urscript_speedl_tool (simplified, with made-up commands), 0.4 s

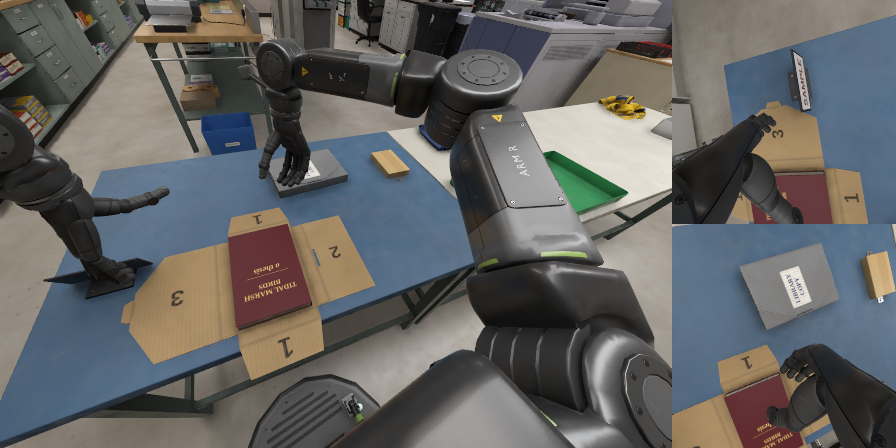R -125 333 429, -38 74 -55, 43 67 61, 52, tips 15 13 124, 21 80 125, 4 80 126, -12 81 122, -28 83 109. L -312 333 251, 44 74 51, 49 -67 56, 96, tips 14 34 109, 21 -128 108, 4 -126 111, -13 -125 109, -30 -116 93. Base. Camera 491, 5 76 65, 100 -6 0

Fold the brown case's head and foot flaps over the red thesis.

right: speedl(in_tool([0.008, 0.003, 0.007, -0.03, -0.05, -0.07]), a=5)
right: rq_move(120)
right: set_thumb([0.000, 0.003, 0.000])
right: set_index([0.000, -0.003, 0.000])
right: set_middle([0.000, 0.000, 0.000])
right: set_ring([0.000, -0.003, 0.000])
right: set_little([0.000, 0.000, 0.000])
left: speedl(in_tool([-0.020, -0.002, 0.003, 0.02, 0.05, -0.06]), a=5)
left: rq_move(0)
left: set_thumb([0.003, -0.007, 0.006])
left: set_index([0.000, 0.008, 0.006])
left: set_middle([0.000, 0.003, 0.003])
left: set_ring([0.000, 0.002, 0.002])
left: set_little([0.002, 0.000, 0.000])
set_base([0.000, 0.000, 0.000])
